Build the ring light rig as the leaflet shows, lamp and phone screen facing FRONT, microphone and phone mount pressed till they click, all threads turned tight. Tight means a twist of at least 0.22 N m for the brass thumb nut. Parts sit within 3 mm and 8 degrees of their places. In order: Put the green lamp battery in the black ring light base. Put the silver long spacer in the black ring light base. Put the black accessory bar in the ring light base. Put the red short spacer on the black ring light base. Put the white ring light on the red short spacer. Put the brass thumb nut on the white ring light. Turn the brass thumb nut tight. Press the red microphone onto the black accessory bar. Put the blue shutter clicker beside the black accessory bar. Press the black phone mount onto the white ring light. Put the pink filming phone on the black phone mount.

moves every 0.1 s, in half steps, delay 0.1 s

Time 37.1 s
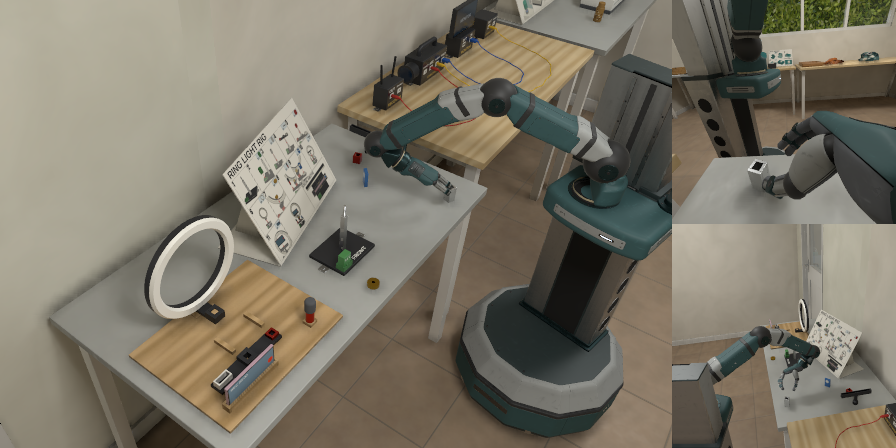C540 R586770615561570537557494418044t515517624i521576626m504576625e609688600

R529526517491500510500
R524526515
R519522512499504503500
R516522509
R515518506500502500500
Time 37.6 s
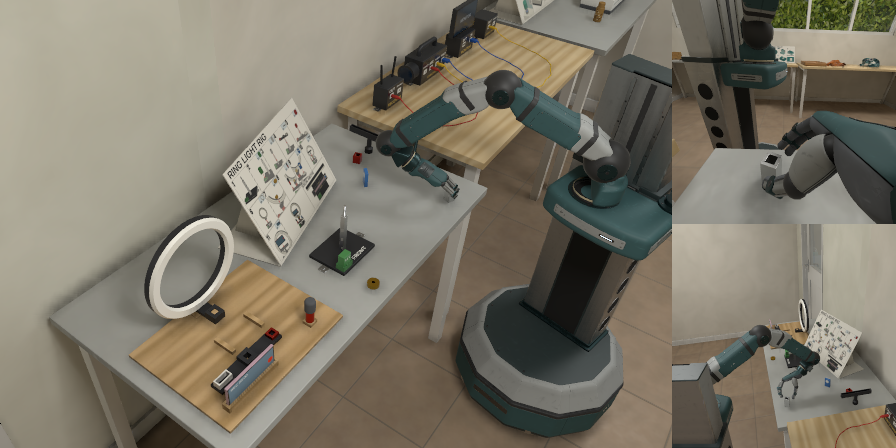C540 R593776619556576532557493418044t515517624i521576626m504576625e612685604

R510512503500502500500
R505506502
hold
hold
hold
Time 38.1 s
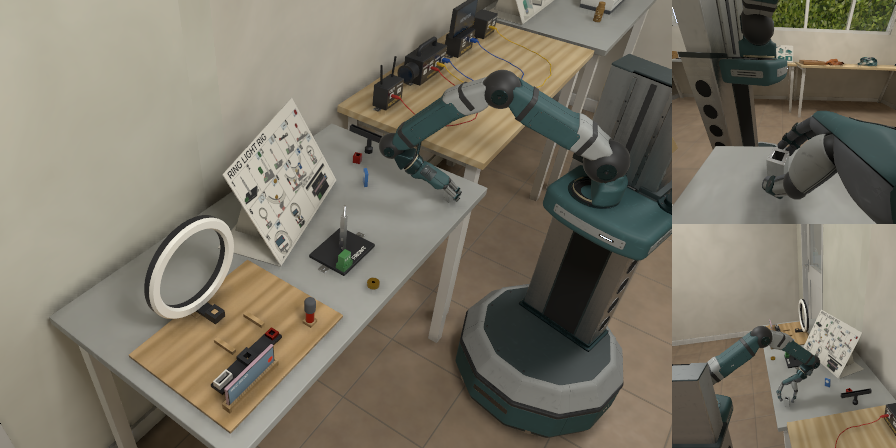C540 R595779620557576531555493417044t515517624i521576626m504576625e612686605

Rt500505500i500494500m500496500
hold
Ri500494500m500496500
Rt500504500i500494500m500496500
Rt500504500i500494500m500496500
Rt500504500i500494500m500496500
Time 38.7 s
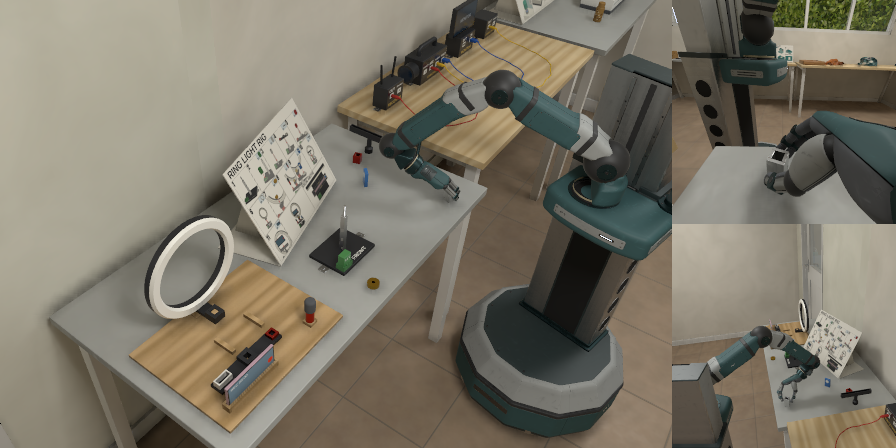C540 R595779620557576531555493417030t516523624i521567626m504570625e612686605

Rt500504500i500494500m500496500
Rt500504500i500494500m500496500
Rt499500500i500499499m500496500
Rm500496500
Rm500496500
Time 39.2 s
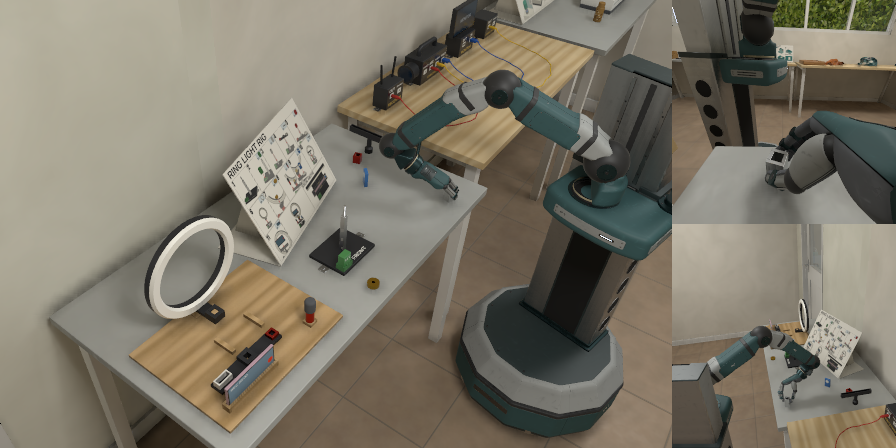C540 R595779620557576531555493417024t515525625i521563626m504564625e612686605

Rm500496500
Rt500502500m500501500
Rt501509498i500497499m500499499
Rt501514496i500493498m500497498
Rt501517495i499491497m500495498
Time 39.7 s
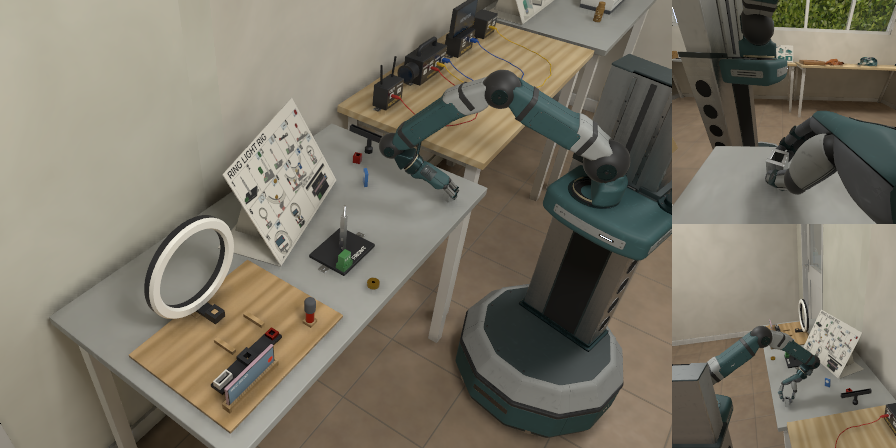C540 R595779620557576531555493417021t515527624i521563625m504563625e612686605

R500488500t501515496i499490497
R500468500m500494498
R500456500
R500454500
R500464500
